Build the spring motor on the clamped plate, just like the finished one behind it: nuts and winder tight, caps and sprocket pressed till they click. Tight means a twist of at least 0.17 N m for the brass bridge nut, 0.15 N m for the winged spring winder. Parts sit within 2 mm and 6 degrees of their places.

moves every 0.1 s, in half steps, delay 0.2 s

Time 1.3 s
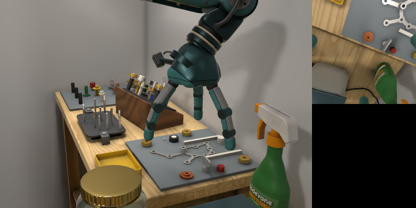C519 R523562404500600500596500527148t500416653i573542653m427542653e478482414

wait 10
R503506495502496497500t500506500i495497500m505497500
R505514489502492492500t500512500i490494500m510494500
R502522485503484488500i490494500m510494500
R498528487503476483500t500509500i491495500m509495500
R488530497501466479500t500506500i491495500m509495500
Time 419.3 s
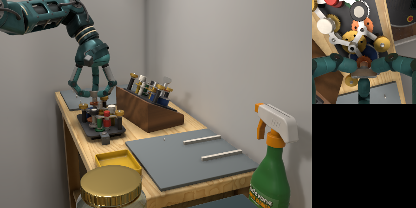C519 R462573484499600500410500543025t500479637i518510637m482510637e414509434

Rt500503500i497498500m503499500
Rt500505500i495497500m504497500
Rt500505500
Rt500504500i495497500m505497500
Rt500504500i495497500m505497500
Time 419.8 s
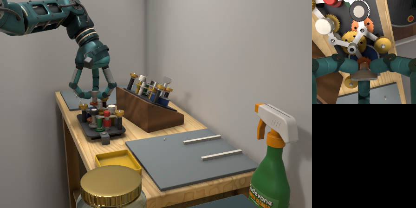C519 R462573484500600500410500544018t500483637i515509637m485509637e414509434

Rt500504500i495497500
Rt500504500i495497500m500500499
Rt500505500i495497499m500500499
Rt500505500i495497499
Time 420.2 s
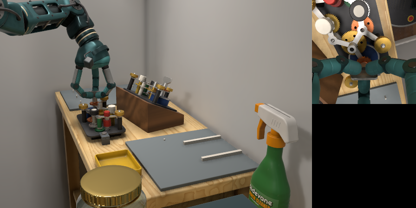C519 R462573484500600500410500543008t500487637i509505637m488507637e414509434

Rt500505500
Ri499499499
Rt500506495i491495492m509495494
R500500500500502500500t500511490i484491485m516491487
R500500500500512500500t500515486i479488478m521488481
R500498500500524500500
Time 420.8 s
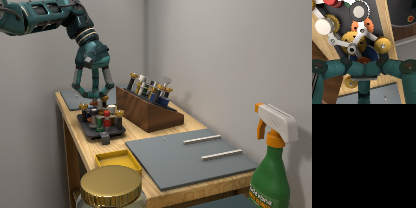C519 R462573484500600500410500543003t500492637i507504637m488507637e414509434

R499498502500532500500t500515487i479488479m521488481
R499498502500534500500
R499498502500534500500t500514487
R499498502500532500500
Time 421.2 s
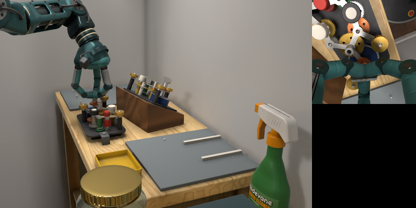C519 R461573484499600500417500556001t500494636i506504636m488507636e415509436

R501498503500522500500
hold
Ri479488479
hold
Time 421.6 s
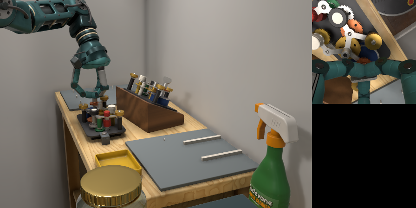C519 R461573484500600500429500571001t500495636i506503636m487507636e417508439

Rm522487481
Rm522487481
Rt500511491i483491485m518490487
Rt500504497i494496495m507496496
Rt500499500i500500501m500500501
Rt500499500i501501500m499501500
Rt500498500i502501500m498501500
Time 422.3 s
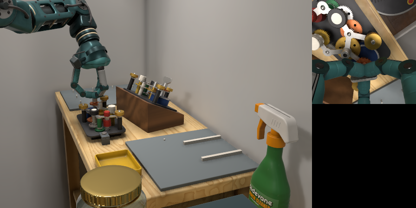C519 R461573484500600500430500571002t500494637i506503637m487507637e417508439

Rt500498499i502501499m498501499
Rt500493499i506504499m495503500
Rt500488501i512507499m491505500
Rt500489500i513507499m493504500
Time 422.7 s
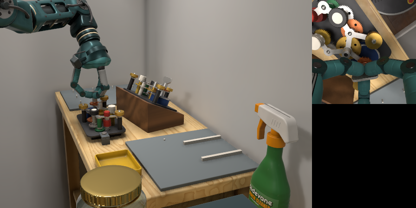C519 R462573484500600500430500572007t500491637i508505637m485508636e417508440

Ri511506500m497502500
Ri504503500m501499500
Ri499499501m503498500
Rm503498500
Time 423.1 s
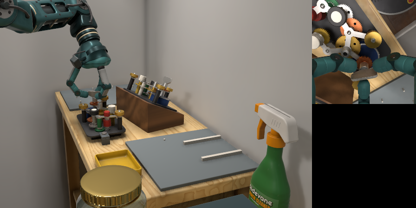C519 R461573485500600500430500572030t500479637i521512636m479512637e417508440

hold
Ri498499500
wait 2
R499480497500492500500
R499460497500482500500t500497500i503501500m497502500
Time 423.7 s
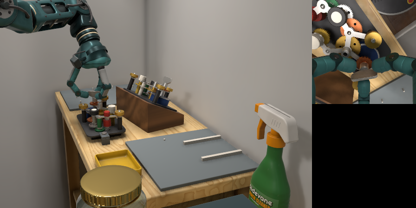C519 R461573485500600500430500572026t500479637i518511637m482510637e417508440

R494440491500476500500t500491500i508504500m493504500
R484432483501472498500t500487503i512507504m488507504
R474426470500470500500t500486508i515509511m485509511
R466424460500472500500t500483515i515509515m484509515
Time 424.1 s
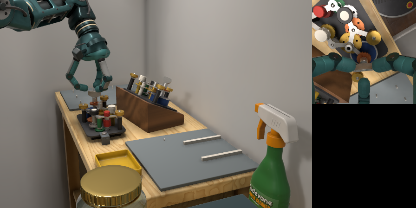C519 R461566484500600500423500564031t500476637i520512637m480512637e416509437

R461422457500474500500t500482513i516509512m484510512
R462424458500474500500t500481508i516509506m484509506
R472440466499478502500t500486502i512507502
R480458476499484502500m493504500
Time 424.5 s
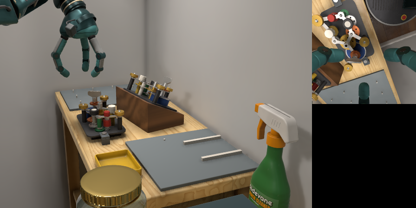C519 R454550477500600500412500548073t500456650i539522651m461523651e411510428

R488478488
hold
R500500500
hold
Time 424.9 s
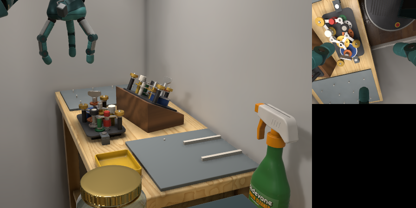C519 R450541471500600500407500537099t500442653i550529653m450529652e408510423

hold
hold
hold
hold
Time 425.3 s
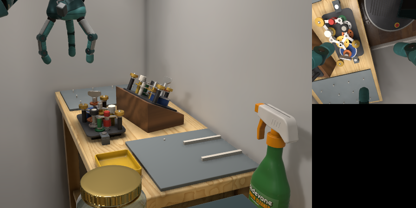C519 R450541471500600500407500537100t500442652i550529653m450529652e408510423

hold
hold
hold
hold
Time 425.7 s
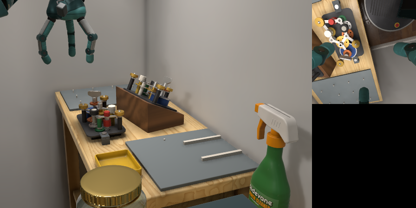C519 R450541471500600500407500537100t500442652i550529653m450529652e408510423

hold
hold
hold
hold
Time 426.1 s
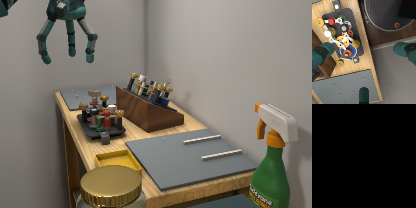C519 R450541471500600500407500537100t500442652i550529653m450529652e408510423

done
